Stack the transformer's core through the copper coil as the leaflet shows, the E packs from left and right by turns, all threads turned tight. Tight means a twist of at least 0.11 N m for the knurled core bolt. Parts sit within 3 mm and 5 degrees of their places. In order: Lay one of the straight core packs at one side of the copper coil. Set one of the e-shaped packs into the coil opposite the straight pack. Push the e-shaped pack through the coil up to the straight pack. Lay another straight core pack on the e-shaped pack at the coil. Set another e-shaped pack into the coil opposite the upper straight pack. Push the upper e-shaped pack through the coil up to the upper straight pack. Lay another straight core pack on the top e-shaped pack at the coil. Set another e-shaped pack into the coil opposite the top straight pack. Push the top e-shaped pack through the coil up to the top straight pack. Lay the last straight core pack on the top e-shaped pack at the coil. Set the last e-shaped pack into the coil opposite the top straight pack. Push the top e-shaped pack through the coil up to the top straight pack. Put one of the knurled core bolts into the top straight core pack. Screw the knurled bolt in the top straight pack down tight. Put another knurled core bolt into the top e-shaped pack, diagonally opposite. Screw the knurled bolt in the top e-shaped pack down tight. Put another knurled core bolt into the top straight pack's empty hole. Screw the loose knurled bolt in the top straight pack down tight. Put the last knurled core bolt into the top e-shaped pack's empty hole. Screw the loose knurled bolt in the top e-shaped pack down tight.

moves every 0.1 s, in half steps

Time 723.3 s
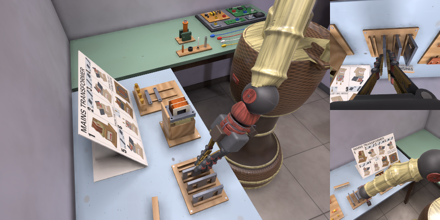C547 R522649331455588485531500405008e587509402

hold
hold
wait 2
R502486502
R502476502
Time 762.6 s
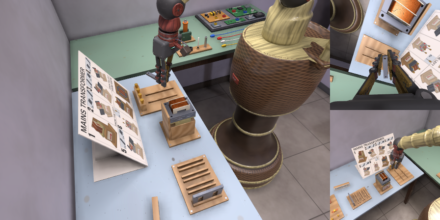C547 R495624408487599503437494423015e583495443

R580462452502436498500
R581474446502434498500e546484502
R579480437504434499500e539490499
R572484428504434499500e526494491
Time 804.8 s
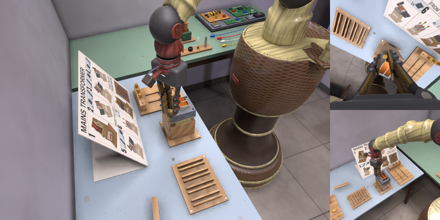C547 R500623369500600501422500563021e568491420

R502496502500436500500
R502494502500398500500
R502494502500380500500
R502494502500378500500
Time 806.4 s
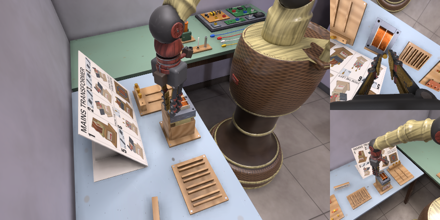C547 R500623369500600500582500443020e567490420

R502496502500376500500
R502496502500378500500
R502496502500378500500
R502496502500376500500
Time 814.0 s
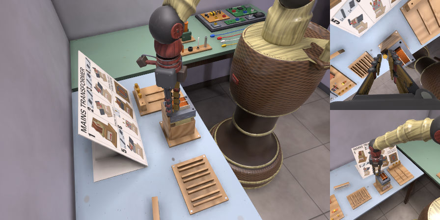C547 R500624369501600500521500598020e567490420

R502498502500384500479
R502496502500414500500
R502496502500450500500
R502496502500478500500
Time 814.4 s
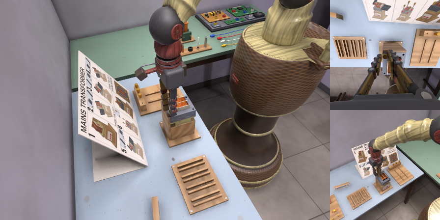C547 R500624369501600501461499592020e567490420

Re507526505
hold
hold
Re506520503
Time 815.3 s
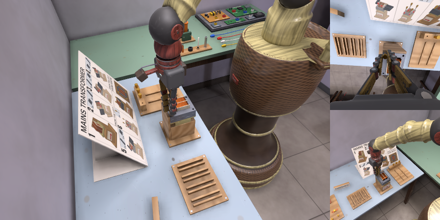C547 R500624369501600501458499591012e567491420

R502496502500548500500
R502496502500590502500
R502496502500614502500
R504496503500620500500
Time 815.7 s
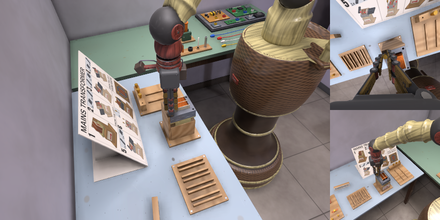C547 R500624369500600501509499600012e567491420

R504496503500620500500
R504496503500620500500
R504496503500620500500
R504496503498622500500
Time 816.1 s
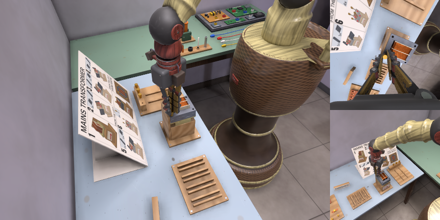C547 R500624369500600501581499559012e567491420

R504496503500622500500
R504496503500620500500
R504496501500620500500
R504496501498620500500
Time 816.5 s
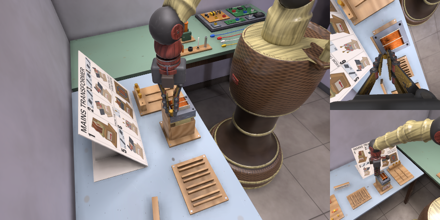C547 R500624370500600501598500478012e567491420

R502496500498622500500
R502496500500622500500
R502496500500620500500
R502496500500620500500
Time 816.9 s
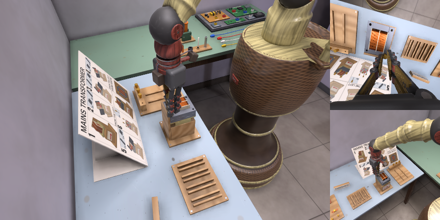C547 R500624370500600501548500412012e567491420

R502496500500620502500
R502496500500622502500
R502496500498622502500
R502496500498620500500
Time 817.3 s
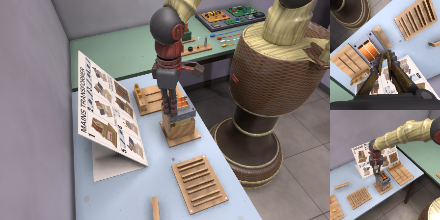C547 R500624370500600501465501406012e567491420

R502496500498620500500
R502496500500622500500
R502496502500622502500
R502496502500618502500
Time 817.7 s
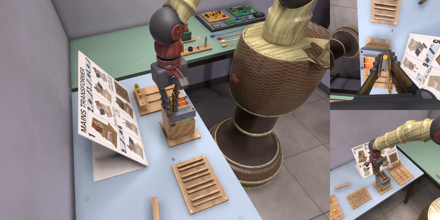C547 R500624369500600501407501464013e567490420

R502496502498596502500
R502496502500570500500
R502496502500538500500
hold
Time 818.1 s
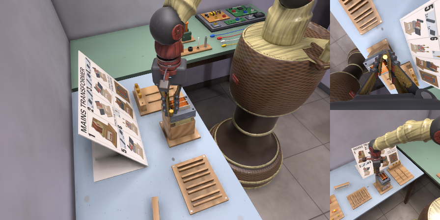C547 R500624369500600501401500515012e567490420

hold
hold
R502496502500534500500
R502496502500562500500
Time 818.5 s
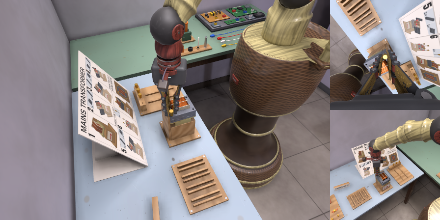C547 R500624369500600501403500523012e567490420

R502496502500552500500
hold
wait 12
R502496502500500500512
hold
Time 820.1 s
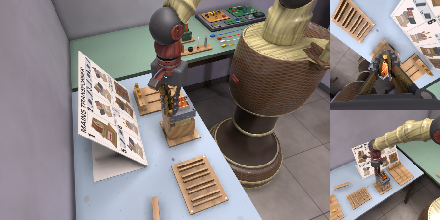C547 R500624369501600501410500544012e567490420

Re508524503
Re507524505
hold
hold
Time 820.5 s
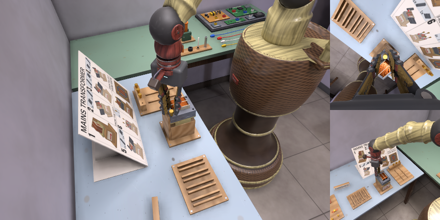C547 R500624369500600501410500544024e568492420

R502492502
R502482502
R494472509498496502500
R479474527497484504500
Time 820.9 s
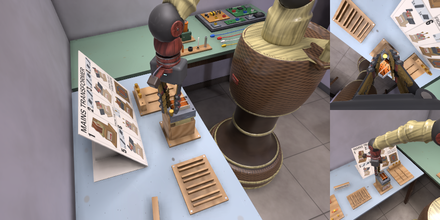C547 R499621370500600501410500543024e569491421

R459478547497470506500
R437480568497456508500
R426486580499448508500
R427502588501450506500
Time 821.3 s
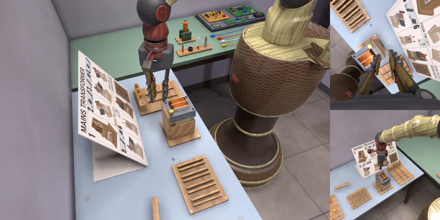C547 R488618382496600498401497517024e566490428

R435522590502456502500
R442542591504462501500
R449556590504466499500
R455566591505470497500
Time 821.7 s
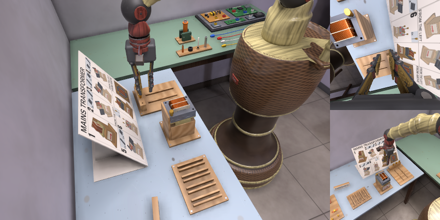C547 R475626400497600498401497488024e557495434

R459568588505474497500
R465562579502478498500
R472550564502482498500
R481532545502486500500
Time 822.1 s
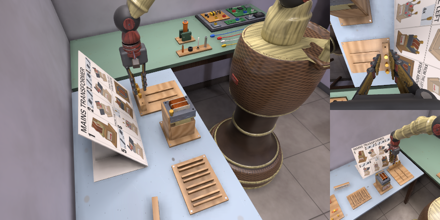C547 R467639415500600499404500472024e546503438

R491518527
R498504512
hold
R500496502500500500500
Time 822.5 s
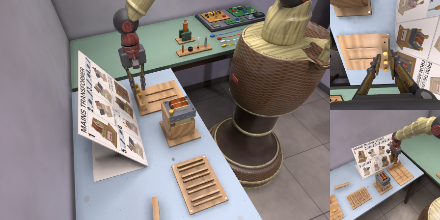C547 R466642419500600500405500469024e545505440

hold
hold
hold
R504510499
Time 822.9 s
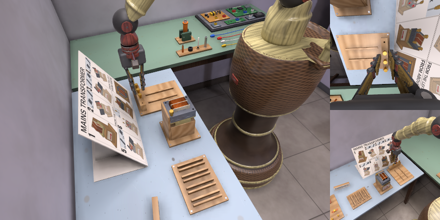C547 R466642419500600500405500469024e544505440

R505524497
R504528499
R502520502
R504512503
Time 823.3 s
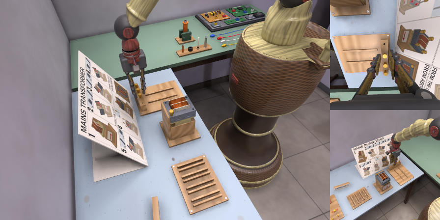C547 R466647418500600500405500469024e543508439

R504508503
hold
hold
R502496502500498500483
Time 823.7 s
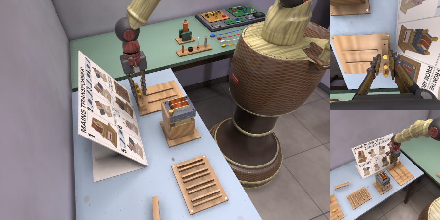C547 R466649418500600500405500469024e542509439

hold
hold
hold
hold
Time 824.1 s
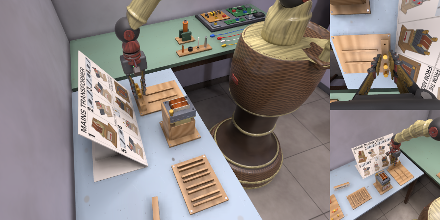C547 R466649418500600500405500468018e542509439

hold
hold
hold
hold
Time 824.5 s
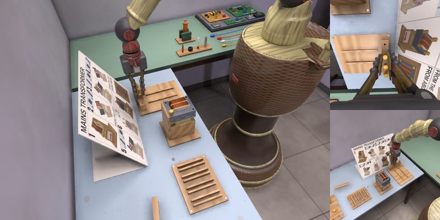C547 R466649418500600500405500468012e542509439

hold
R502486502
R502470502
R502448502
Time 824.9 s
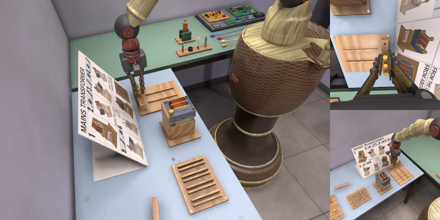C547 R466645418500600500405500468012e543507439

R504434501500498500500
R511432496500478502500
R524440490500454502500
R540436483500426502500
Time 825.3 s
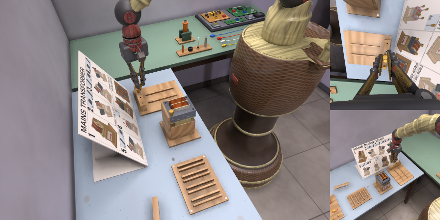C547 R469633417498600500414498449012e549499440

R551424475501404504500
R563422469501392504500
R571430466502390502500
R578442464504388501500
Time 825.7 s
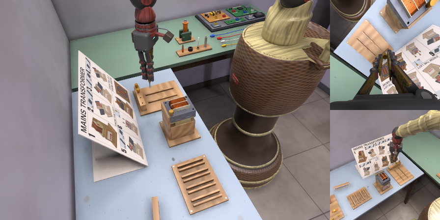C547 R482618410495600499473497404012e563488440

R580450462504388501500
R583460460504388499500
R583466458504388499500
R581476456504388499500
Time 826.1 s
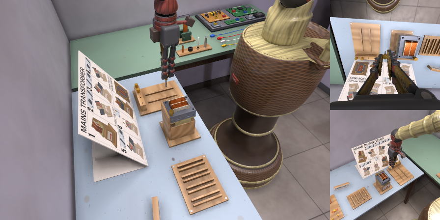C547 R498611401496600499549501413012e577480440

R579486456503390496500
R569500458503402494500
R558508462503416494500
R542510473503440496500
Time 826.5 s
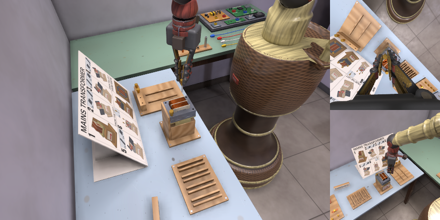C547 R512611393499600500592501462012e583478437

R527508485501462496500
R513502494500482498500
hold
hold
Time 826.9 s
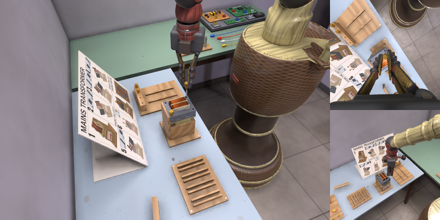C547 R514612391500600500596500473012e584478436

R502496502498500500500
hold
hold
R500506502
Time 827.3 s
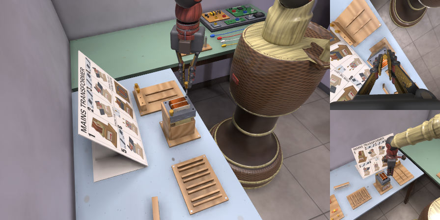C547 R514612391500600500596499473012e584478436

R500512500502500502500
R502514500
R502508500
R502506502
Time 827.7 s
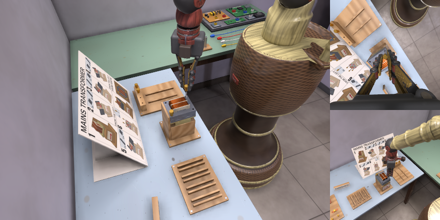C547 R514615390500600501596501473012e583479435

R501506504
R502504502
R502500502
Re500518500
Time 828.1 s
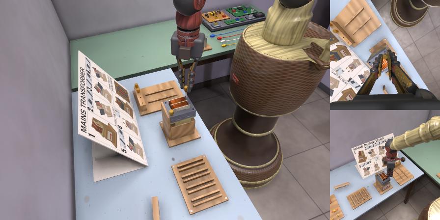C547 R514617391500600500596501473012e582480435

hold
Re498516500
hold
hold
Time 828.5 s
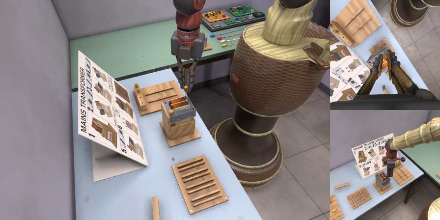C547 R514617391500600500596500473012e583481435

R502506502
R502514502
R502520502
R502518502
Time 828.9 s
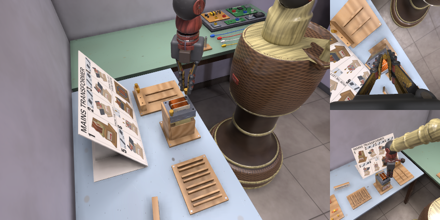C547 R514620391500600501596500473012e581482435

R502518502
R504516503
R504512503
R502506502
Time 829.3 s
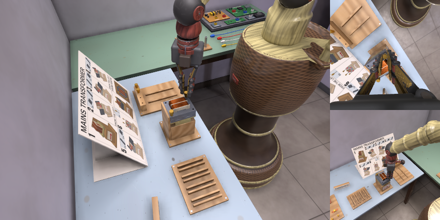C547 R514623391499600500596501473012e580484434

hold
hold
R502500502498548500500
R504500503498598500500
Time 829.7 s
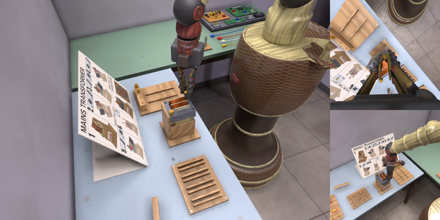C547 R514623391499600500589501454012e580484433

R504498503498624500500
R504498503498626500500
R504498503498626500500
R504498503498626500500
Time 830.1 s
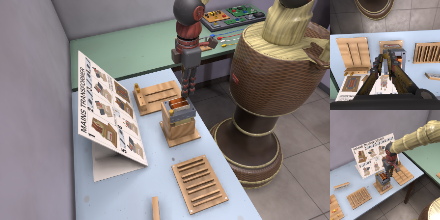C547 R514623391499600501520501402012e580483434

R502498500498624500500
R502498500498624500500
R502498500498624502500
R502498500498626502500
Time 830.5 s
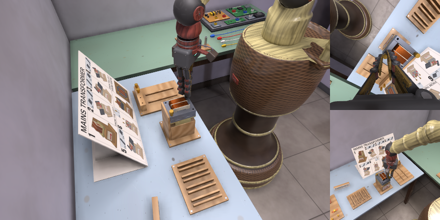C547 R514623391499600501438500422012e579483433

R502498500498626502500
R502498502498626500500
R502498502498624502500
R502498502498624502500
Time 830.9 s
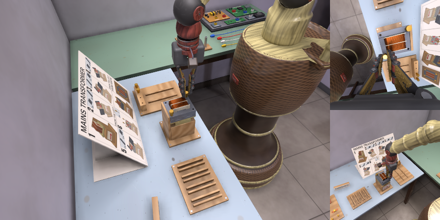C547 R514623391500600501400500498012e579483433

R502498502498624502500
R502498502500620500510
R502498502500590500508
R502498502500552500500
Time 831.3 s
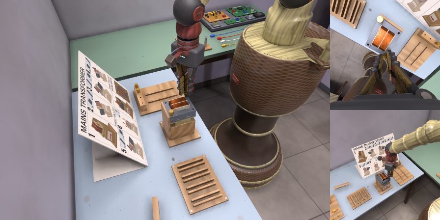C547 R514623391500600501424499565012e579483433

R502498502500512502500
R502498502500480500500
R502496502500436500500
R502494502500400500500
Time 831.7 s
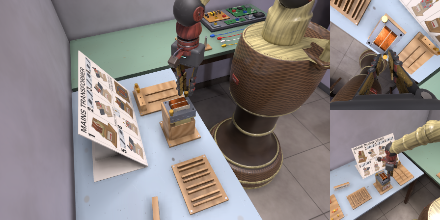C547 R514624391500600501410499544020e579483433

R502496502500382500500
R502496502500378500500
R502496502500376500500
R502496502500376500500
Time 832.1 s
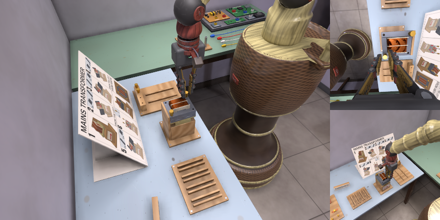C547 R514623391499600500408500460020e579483433

R501496504500376500500
R501498504502378500500
R502496502502378500500
R502496500500376498500
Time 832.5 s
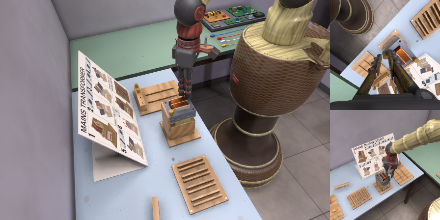C547 R514623391499600501471500404020e579482433

R500496502500376498500
R500498502500376500500
R502496502500378500500
R504496503500378500500
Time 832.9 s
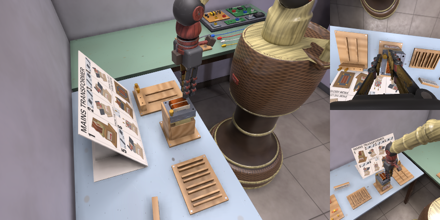C547 R514623391500600500555500416020e579482433

R502496502500376500500
R502498502500376500500
R502496502500376500500
R502496502500378500500
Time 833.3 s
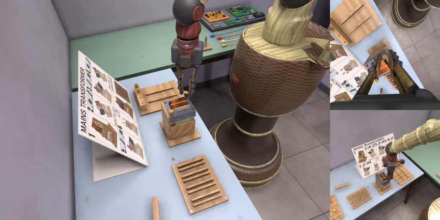C547 R514623391500600500599500488020e578482433

R502496502500378500500
R502498502500376500500
R502498502500376500500
R502496502500376502500
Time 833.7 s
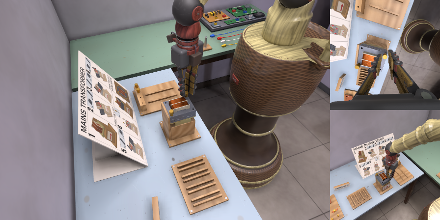C547 R514624391501600500573499568020e578482433

R502496502500376502500
R502498502500376500500
R502500502502378500500
R502498502502384500487
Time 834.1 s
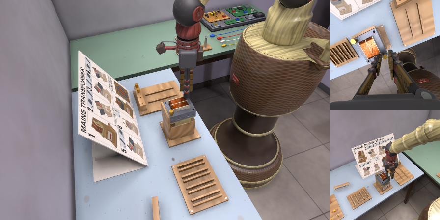C547 R514624391500600501495499600020e578482432

R502496502500414500500
R504496503500450500500
R501498504500478500500
hold
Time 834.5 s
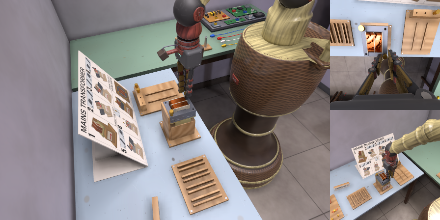C547 R514624391500600501463499593016e578482432

hold
R502496502
hold
hold
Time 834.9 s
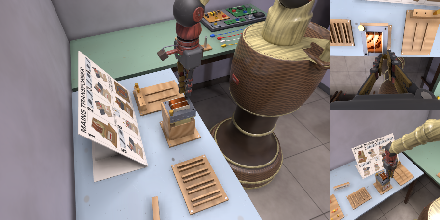C547 R514624391500600501463499593012e578482432

R502496502500550500500
R502496502500598500500
R501496504498624502500
R501496504498624502500
